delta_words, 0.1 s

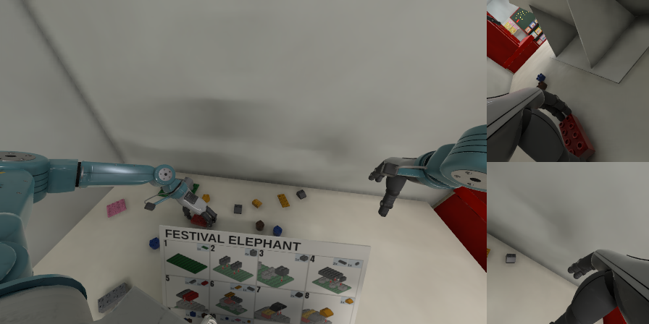R 344 327 263, 0 100 0, 40 0 92, 96, tips 15 -12 123, 21 106 124, 4 106 125. L -165 568 327, 1 100 0, -97 0 26, 76, tips 15 -1 124, 24 -92 125, 6 -92 125. Base. Camera 586, 0 65 76, 100 0 0

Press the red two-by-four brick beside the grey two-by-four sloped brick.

R right 0 L right 0 close 14t500491500i500508500m500508500 B500500500
